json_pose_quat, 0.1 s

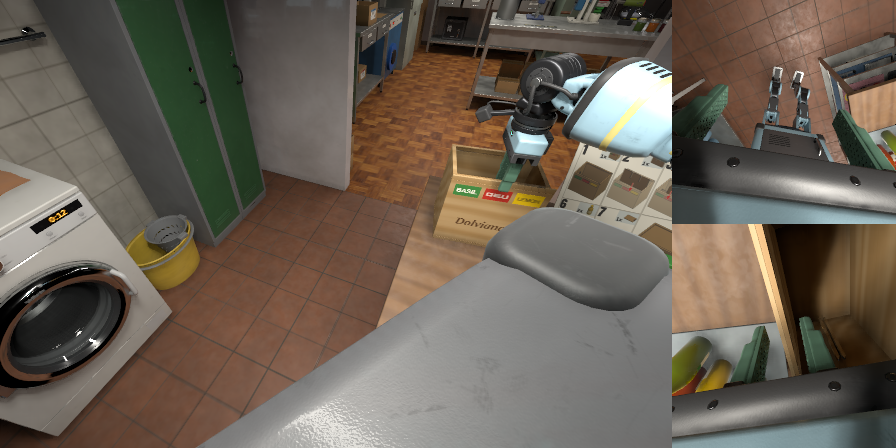R 332 -635 1065, -1 0 -100, 67 -75 0, 33. L 415 122 1382, 0 0 -100, 0 -100 0, 110. Base. Head -33 44. Camera 92 -45 1439, 60 -39 -70, -54 -84 0
{"right": {"position": [0.332, -0.635, 1.065], "rotation": [0.001, -0.934, -0.356, 0.004], "gripper": 0.033}, "left": {"position": [0.415, 0.122, 1.382], "rotation": [0.000, 1.000, 0.000, 0.000], "gripper": 0.110}, "base": [0.000, 0.000, 0.000], "head": [-0.575, 0.768]}

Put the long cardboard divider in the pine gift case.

{"right": {"position": [0.332, -0.636, 1.042], "rotation": [0.000, -0.934, -0.356, 0.003], "gripper": 0.030}, "left": {"position": [0.414, 0.122, 1.383]}, "head": [-0.572, 0.766]}
